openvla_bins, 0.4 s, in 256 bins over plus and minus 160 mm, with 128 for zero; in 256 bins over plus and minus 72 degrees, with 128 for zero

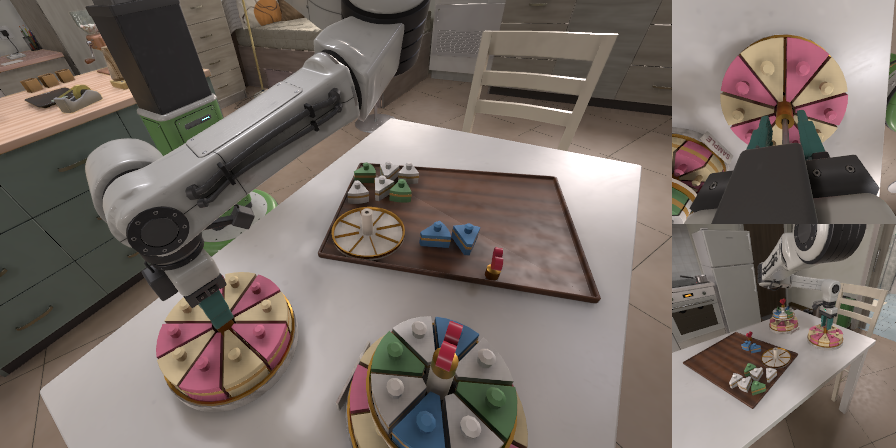R -182 125 462, 10 74 66, -69 -43 58, 38. Base. Camera 484, -10 -74 -66

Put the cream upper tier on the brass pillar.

153 91 130 126 116 117 102 128 128 128
